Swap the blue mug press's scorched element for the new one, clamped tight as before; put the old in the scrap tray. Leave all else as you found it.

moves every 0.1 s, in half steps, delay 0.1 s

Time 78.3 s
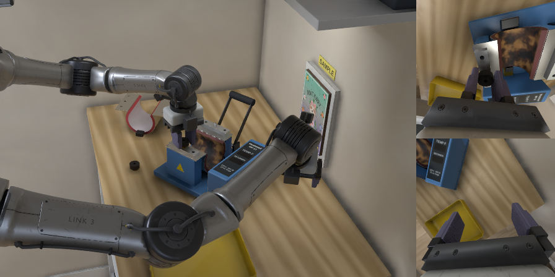C534 R550697501509588547598500481094e485671426 L488719565500600500584500555028e415688599

L500498500500496500500
hold
hold
L500498500500500500510
L500498500500500500509
hold
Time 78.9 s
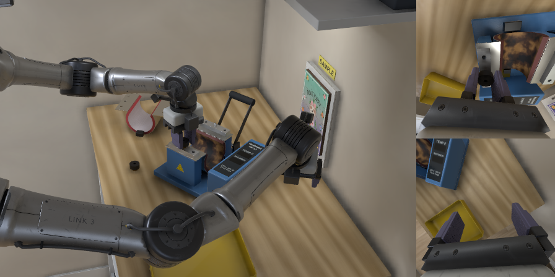C534 R550698501509588547598500481094e485671426 L488719565500600500581500559028e415688599

hold
L500500500500508500500
L500500500500550500500
L500500500500592500500
L500500500500610500500
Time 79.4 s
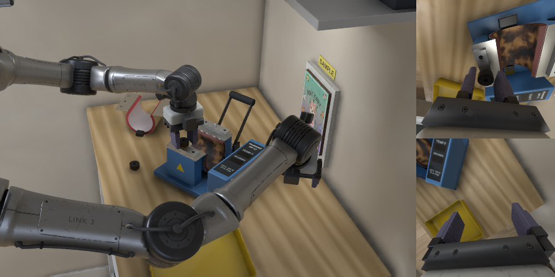C534 R549698501509588547598500481094e485671426 L488718565500600500593500536037e415687599

L498500501500614500500
L500500500500616500500
L500500500500614500500
L500500500500614500500
L500500500500614500500
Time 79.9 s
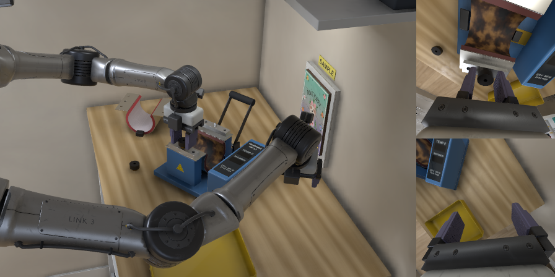C534 R550697501509588547598500481094e485671426 L488719565500600500575500434037e416681603

L500500500500614500500
L500500500500614500500
L500500500500614500500
L500500500500616500500
L500500500500616500500
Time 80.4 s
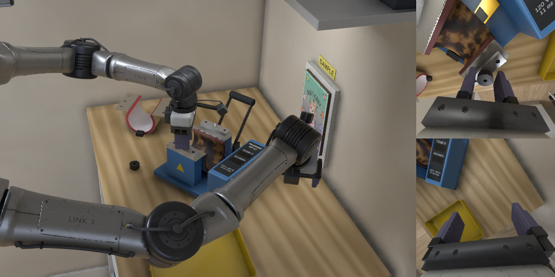C534 R550698501509588547598500481094e485671426 L488719565500600500487500401037e417676605

L500500500500614500500
L500500500500614500500
L500498500500614500500
L500500500500614500500
L500500500500614500500
